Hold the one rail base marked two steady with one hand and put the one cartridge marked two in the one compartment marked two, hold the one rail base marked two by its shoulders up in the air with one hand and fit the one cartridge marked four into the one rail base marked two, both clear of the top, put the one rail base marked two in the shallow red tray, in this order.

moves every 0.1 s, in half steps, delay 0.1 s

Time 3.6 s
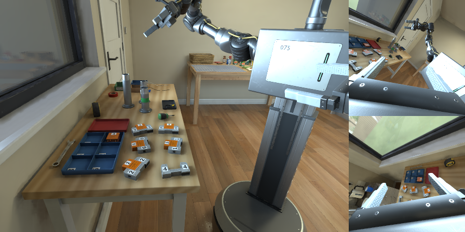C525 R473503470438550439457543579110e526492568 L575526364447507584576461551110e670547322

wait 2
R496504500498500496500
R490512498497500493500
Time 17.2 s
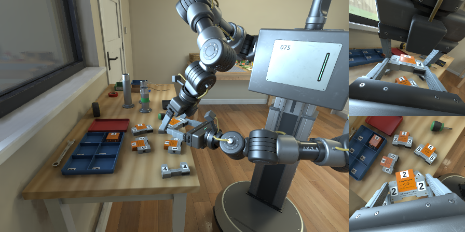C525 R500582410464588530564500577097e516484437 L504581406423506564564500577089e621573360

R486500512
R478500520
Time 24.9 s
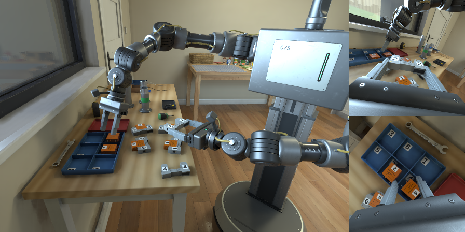C525 R436596417480591464411499546050e486511488 L505581406423506564564500577089e622574360

R506500524502462499500
R504500524502462499500
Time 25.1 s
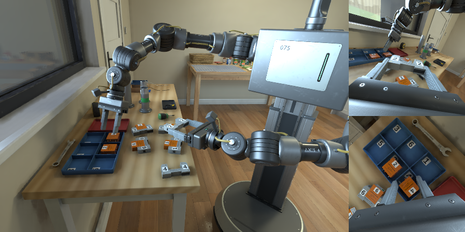C525 R437596419486591462406499533050e486512490 L505581405423506564564500577089e622574360

R506500524501462497500e499508507
R506498524499460498500e500510504
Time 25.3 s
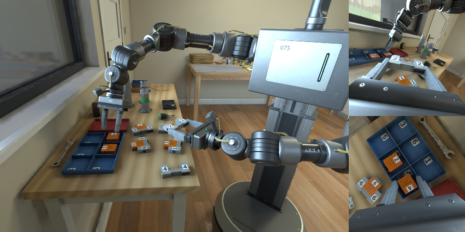C525 R437596421491592461402499520050e486512491 L505581405423506564564500577089e622574360

R506500524500462500500
R505500522502464499500
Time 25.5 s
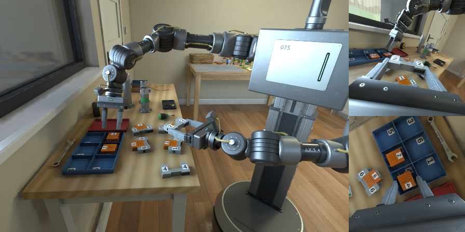C525 R438596424497591460400500506050e486513492 L505581405423506564564500577089e622574360

R503500518502472499500
R503498512500482500500e502508495
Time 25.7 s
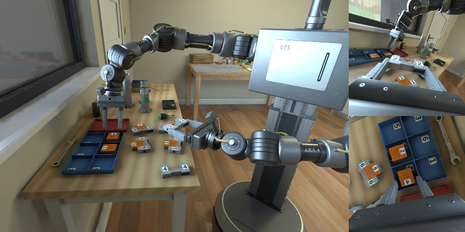C525 R438596426502592460400500495050e486512491 L505581406423506564564500577089e622574360

R502498506500490500500
hold
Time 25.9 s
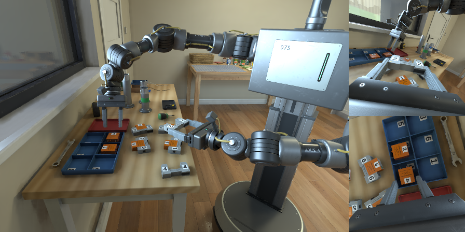C525 R438596427503592460400500491050e486513491 L505581405423506564564500577089e622575360

hold
R500500500
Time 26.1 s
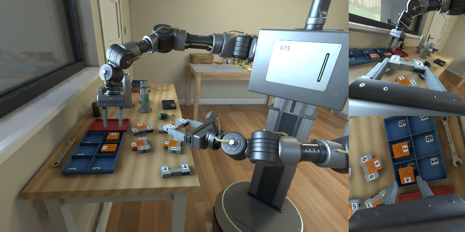C525 R438596427504592460400500491050e486513491 L505581406423506564564500577089e622574360

hold
hold
R500514500
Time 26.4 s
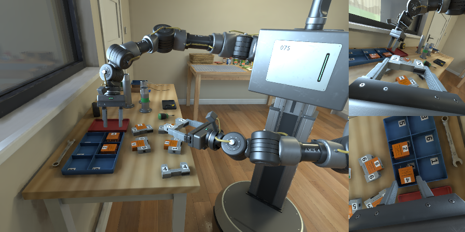C525 R438596427504592460400500491050e486513491 L505581405423506564564500577089e622574360

R502528499502500499500
R502538499
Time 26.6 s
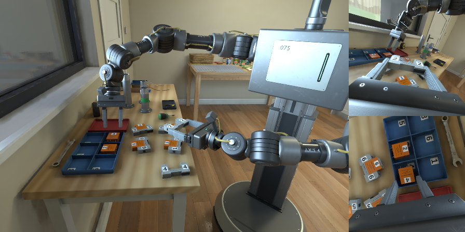C525 R438598427504592461400500491050e486515490 L505581406423506564564501577089e622574360

R499540498
R500536500
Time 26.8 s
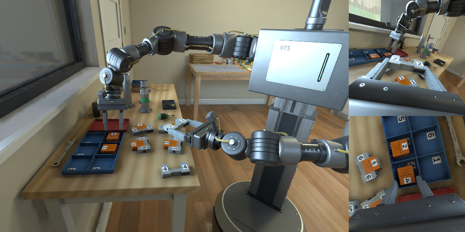C525 R438602427504592461400501491050e486517488 L505581405423506564564500577089e622574360

R501526502
R501514502
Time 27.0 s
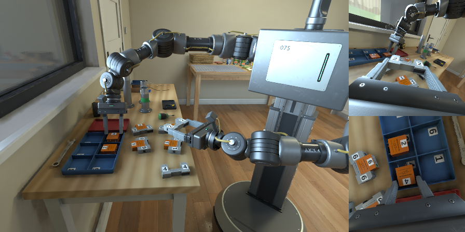C525 R438606426504592461400501491050e486519488 L505581405423506564564500577089e622574360

hold
hold
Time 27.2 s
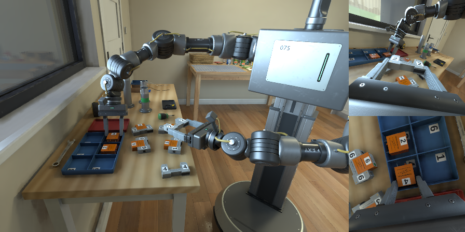C525 R438607427504592461400501491050e486520488 L505581406423506564564500577089e622574360

R502498499501502502460
R500498500500502500460
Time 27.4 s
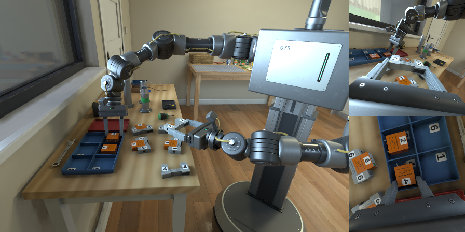C525 R438607427504592461400501491050e486520488 L505581405423506564564500577089e622574360

R500498500500500500460
R500500500500500500460
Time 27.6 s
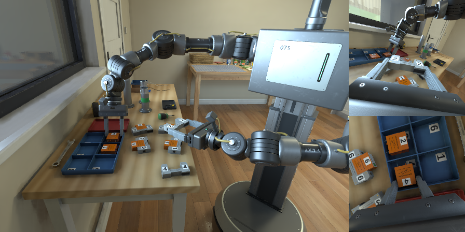C525 R438607427504592461400500492045e486520488 L505581405423506564564500577089e622574360

R502500499500500500490
R502500499500500500490
